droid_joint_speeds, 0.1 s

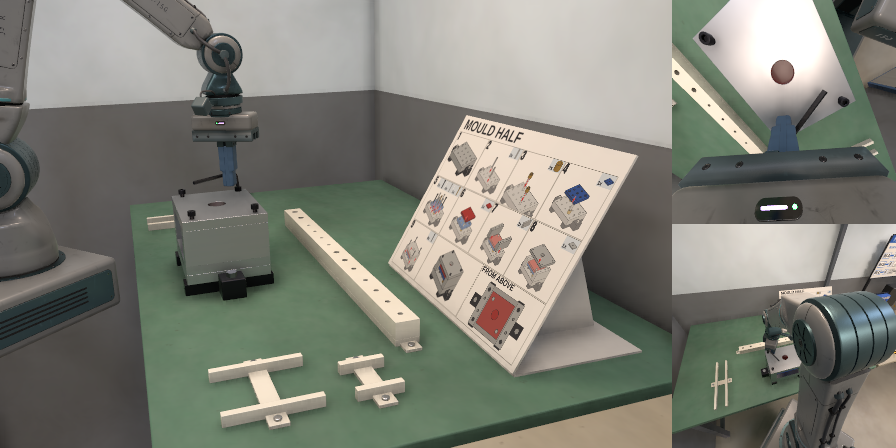R joints 44 8 5 123 0 49 -60, 355 -239 1008, 1 0 -100, -36 93 0, 0. Torso joints 508. Base. Camera -532 -1006 1263, 82 50 -29, 51 -86 -3

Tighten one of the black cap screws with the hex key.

[-0.26, 0.02, 0.12, -0.01, -0.03, -0.01, 0.65, 1.00, 0.000, 0.000, 0.000, 0.00]
